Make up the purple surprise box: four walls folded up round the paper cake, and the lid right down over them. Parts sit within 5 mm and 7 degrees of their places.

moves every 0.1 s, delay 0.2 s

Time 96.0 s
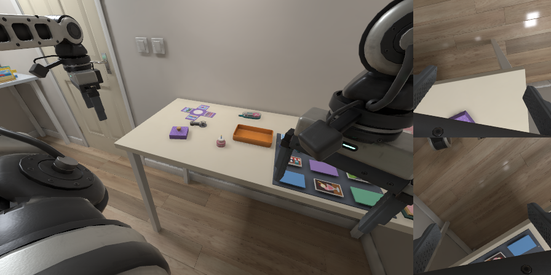C535 R542552290500600500430500571110e593507239 L413554368500600500430500571110e401500297 E546535

hold
L501501500
L504506500499503499500
L511513500497506498500e498512506
L519521501496510496500e498519511
L527527501495515495500e499524515
L537531500495520494500e501529519
L548532501495524493500e505533524
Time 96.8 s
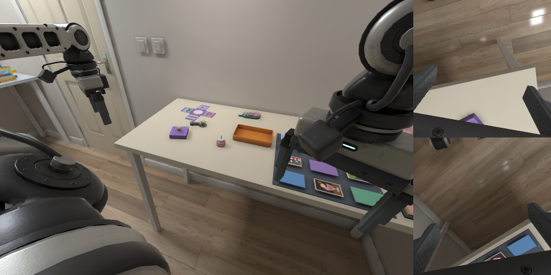C535 R542552289500600500430500571110e593507239 L419561369504600495438506578110e401507302 E546535

L557530501496527493500e511534529
L564526500497531494500e517534532
L570519498499534494500e523529533
L574510498501535495500e529524534
L575502496503536496500e534521533
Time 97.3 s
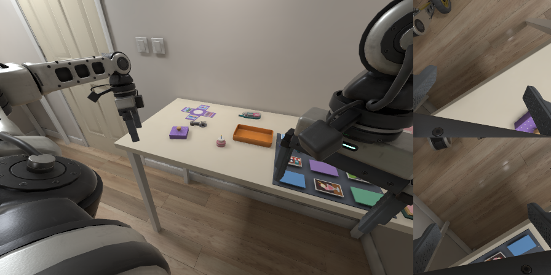C535 R542552289500600500430500571110e593507239 L448577369510598484485518597110e408524317 E546535

Re500500500 L573495494505536497500e538514531
L568489493507534498500e538505528
L561484493508532499500e537499524
L552483491509528500500e535497519
L543482492509524501500e530494515
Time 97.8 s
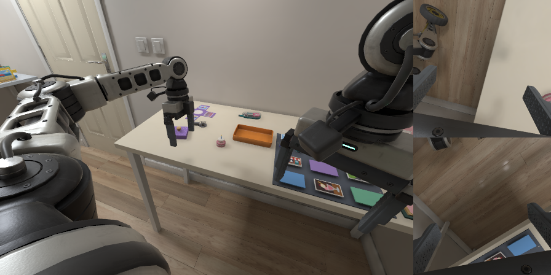C535 R542552289500600500430500571110e593507239 L487575366505599487549509587110e428530333 E546535

Re500500500 L534484493507519501500e525492510
L524488494505514501500e519494507
L514492496504508501500e512497504
L506496498502503500500e504497501
hold
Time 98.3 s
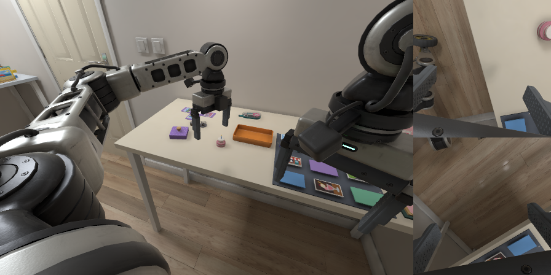C535 R542552289500600500430500571110e592507239 L505567363500600499577501564110e440527339 E546535

hold
hold
E496500
E477502
E445505
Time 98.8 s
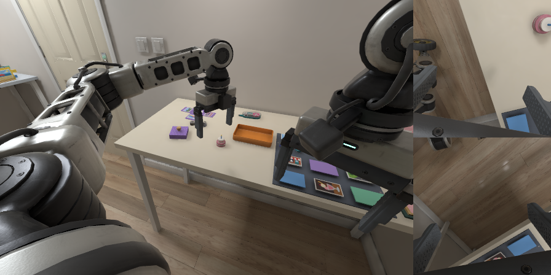C535 R542552290500600500429500571110e592507239 L506566363500600500578500563110e440526338 E546535

E411507
E387509
E381510
E394509
E424506
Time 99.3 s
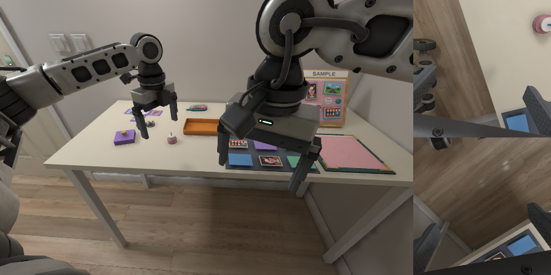C537 R511551302500600500406500534110e578506277 L448565352500600500543500590110e398526302 E520537

hold
hold
hold
hold
hold
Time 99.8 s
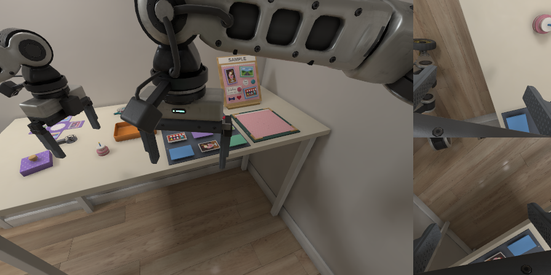C538 R491550302500600500400500508110e563505296 L417565334500600500518500598110e382525273 E505538

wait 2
R500502500 L500502501
R500508500e500507500 L500508501e500508501
R500517500e500516500 L500517500e500517500
R500524500e500523500 L500524500e500522500
R500527500e500525501 L500527500e500524499
R500524500e500522500 L500523500e500522500
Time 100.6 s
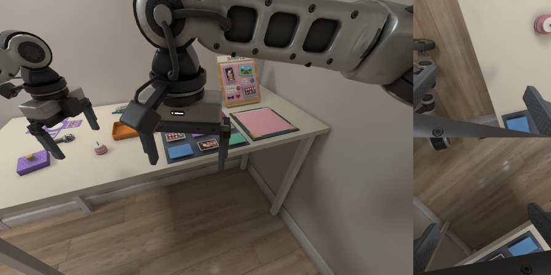C538 R491551302500600500400500508110e563507296 L417566335500600500518500598110e382527273 E505538

R500522500e500521500 L500522500e500521500
R500519500e500520500 L500519500e500521500
R500513501e500517499 L500513500e500518501
L500505500
hold
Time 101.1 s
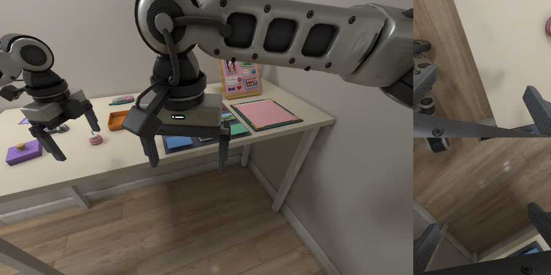C538 R491552302500600500400500508110e563507296 L417566334500600500518500598110e382527273 E505538

hold
hold
hold
B500500501
B500500505
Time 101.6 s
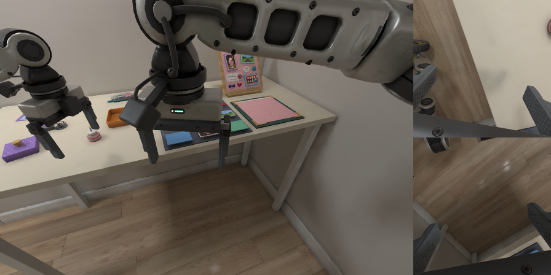C538 R491550302500600500400500508110e563505296 L417565335500600500518500598110e382525273 E505538

B501500513
B502500521
B503500529
L499500499 B504500537
B505500545
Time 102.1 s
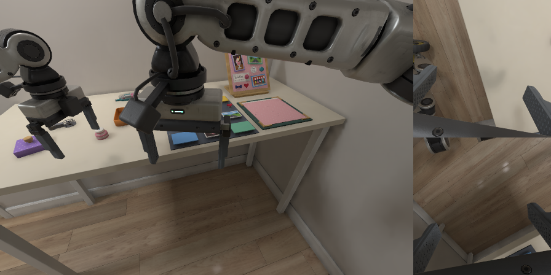C538 R491551302500600500400500508110e562505296 L416565335500600500518500598110e382525273 E505538

R499500500 B505500551
B505500557
B506501563
L499500500 B507501569
R499501500 L499501500 B507501573
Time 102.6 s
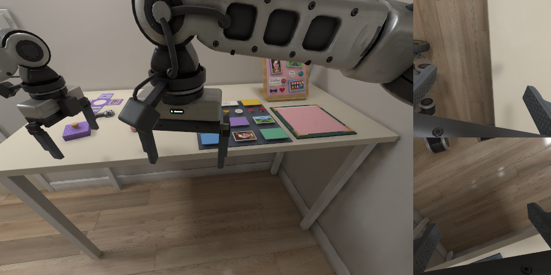C538 R491550302500600500400500508110e562505296 L416565334500600500518500598110e381525273 E505538

B507500577
B508500579
B508500582
R500500500 L500500500 B508501583
B508501584
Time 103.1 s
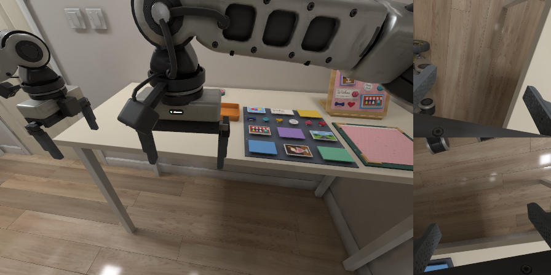C538 R491551302500600500400500508110e562505296 L416565334500600500518500598110e381525272 E505538

B508501583
L500500500 B508500582
B508500581
B508501578
B507501575
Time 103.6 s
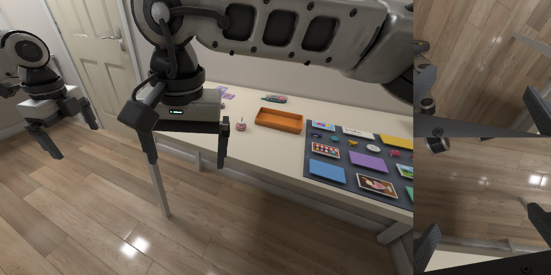C538 R491551302500600500400500508110e562505296 L416565334500600500518500598110e381525272 E505538

B507501570
B506500565
B506500560
L501500500 B505500554
B505500547
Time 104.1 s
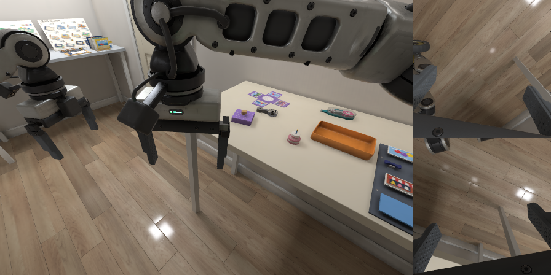C538 R491551302500600500400500508110e562505296 L416565334500600500518500598110e381525272 E505538

R501500500 B504500540
B503500533
L500500501 B502500525
B501500516
R501500500 L502500501 B501500508
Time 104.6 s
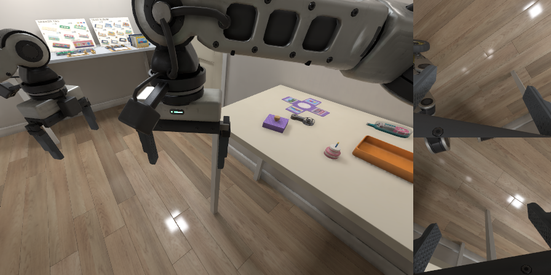C538 R491551302500600500400500508110e562505296 L416565334500600500518500598110e382525273 E505538

B503500499
B509500489
B519500477
B529499466
R501501502 L501501502 B537499455
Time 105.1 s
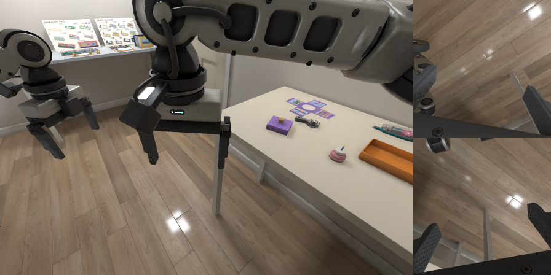C538 R491551302500600500400500508110e563505297 L417565335500600500518500598110e382525274 E505538

B544498446
L501500501500501500500 B551497438
B557496432
B561496426
R501500500 B563496423
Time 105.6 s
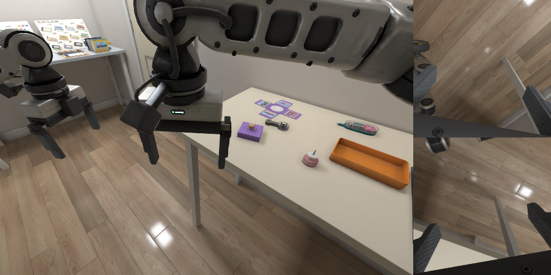C538 R492551302500600500400500508110e563505296 L417565335500600500519500598110e382525273 E505538

B565495421
B565495421
B564495422
B560496426
B556496431
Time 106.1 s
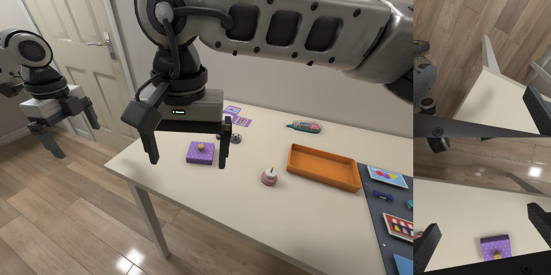C538 R492551302500600500400500508110e563505296 L417565335500600500519500598110e382525273 E505538

B551497437
B545498445
B537498454
B529499465
B520500476
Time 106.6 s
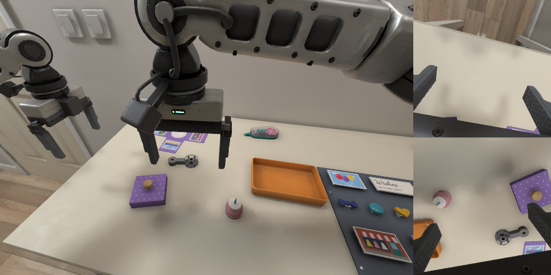C538 R492551302500600500400500508110e563505296 L417565335500600500519500598110e382525273 E505538

L499500499 B511500487
R498500499 L498500498
hold
hold
hold
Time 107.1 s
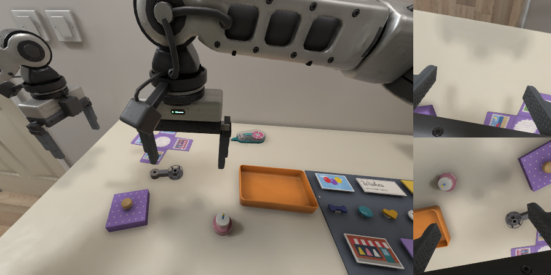C538 R491551302500600500400500508110e563505296 L416565334500600500519500598110e382525273 E505538

hold
R502503498498507502460 L503498508500500500461
R505506495497515504460 L507495518
R510512493494526508460 L514491533
R513515490492536511479 L518487543
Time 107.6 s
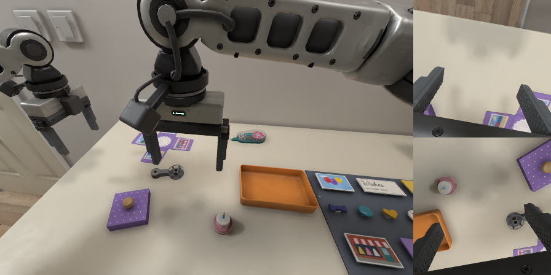C538 R492552301497600498402498519072e565507296 L418564338500600500519500598071e384525276 E505538

R515517490491541512500 L520486549
R515517490491541512500 L520486549
R514517490491541512500 L519489546
R514517491491542512500e540513483 L517493541
R514517492491542512500e539512480 L510501527
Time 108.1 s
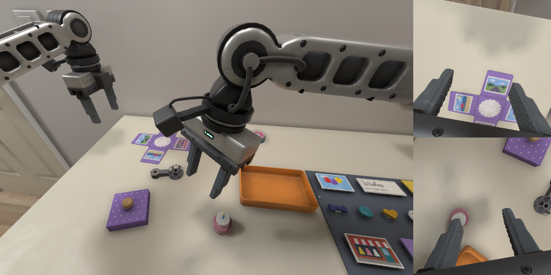C538 R500561296472596494440488579051e587515292 L428558362500600499519501598071e405521296 E505538

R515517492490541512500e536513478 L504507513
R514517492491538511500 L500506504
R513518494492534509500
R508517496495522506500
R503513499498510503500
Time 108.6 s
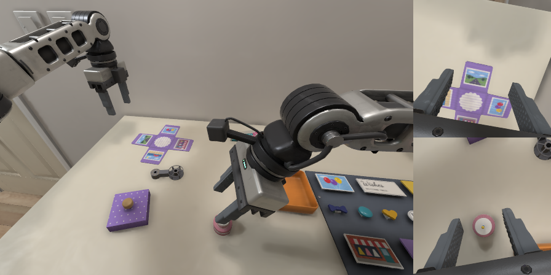C538 R507571292453588507510498599051e605523281 L430559370500600500519500598071e414520301 E505538

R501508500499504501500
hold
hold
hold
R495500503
